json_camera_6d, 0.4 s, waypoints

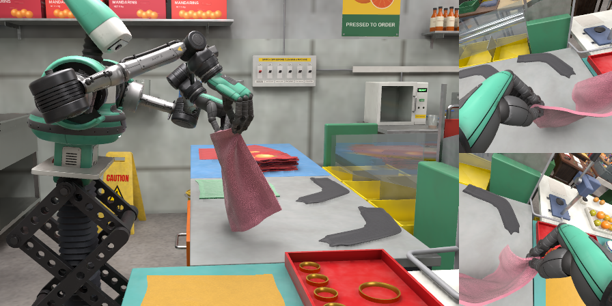R 20 -65 1181, 3 94 33, 96 7 -28, 0, tips 14 44 124, 23 50 126, 7 54 127, -12 47 122, -28 49 110. L -19 -51 1365, 12 94 -31, -97 4 -24, 0, tips 14 -40 125, 21 -51 126, 2 -48 126, -12 -47 122, -27 -49 110. Base. Camera 1240, 0 -99 -17
{"right": {"position": [0.020, -0.065, 1.181], "rotation": [0.287, -0.328, 0.900, 0.957, 0.067, -0.280], "gripper": 0.000, "thumb": [0.014, 0.044, 0.124], "index": [0.023, 0.050, 0.126], "middle": [0.007, 0.054, 0.127], "ring": [-0.012, 0.047, 0.122], "little": [-0.028, 0.049, 0.110]}, "left": {"position": [-0.019, -0.051, 1.365], "rotation": [0.209, -0.325, -0.922, -0.971, 0.043, -0.235], "gripper": 0.000, "thumb": [0.014, -0.040, 0.125], "index": [0.021, -0.051, 0.126], "middle": [0.002, -0.048, 0.126], "ring": [-0.012, -0.047, 0.122], "little": [-0.027, -0.049, 0.110]}, "base": [0.000, 0.000, 0.000]}

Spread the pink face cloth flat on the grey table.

{"right": {"position": [-0.038, -0.053, 1.159], "rotation": [0.284, -0.386, 0.877, 0.958, 0.144, -0.247], "gripper": 0.000, "thumb": [0.020, 0.080, 0.102], "index": [0.018, 0.026, 0.113], "middle": [0.005, 0.038, 0.119], "ring": [-0.012, 0.047, 0.122], "little": [-0.028, 0.050, 0.110]}, "left": {"position": [-0.062, -0.082, 1.374], "rotation": [0.095, -0.088, -0.992, -0.993, -0.072, -0.089], "gripper": 0.000, "thumb": [0.020, -0.080, 0.102], "index": [0.018, -0.027, 0.114], "middle": [0.006, -0.037, 0.120], "ring": [-0.012, -0.047, 0.122], "little": [-0.027, -0.049, 0.110]}, "base": [0.000, 0.000, 0.000]}
